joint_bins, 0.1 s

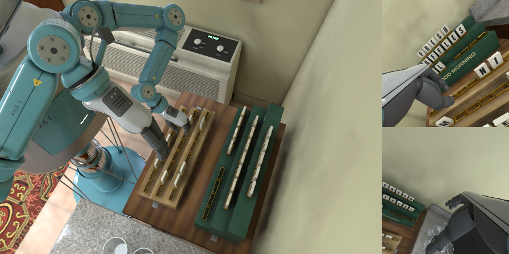R joints 116 -3 -60 70 65 -113 64, 466 38 636, 0 0 -100, 100 0 0, 96, tips 15 -12 123, 21 106 124, 4 106 125. L joints 40 61 -81 134 1 -86 100, 365 261 160, 12 4 -99, -94 -33 -13, 8, tips 15 -30 124, 15 -64 125, 6 -43 74. Torso joints 421. Base. Camera 699 -92 1148, -28 35 -89, 80 60 -2

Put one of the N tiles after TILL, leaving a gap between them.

128 128 128 128 128 128 128 255 128 128 128 128 128 128 128 128 128 117 123 122 123 113 127 135 22 128 128 128 128 128 128 128 128 128 128 128 128 128
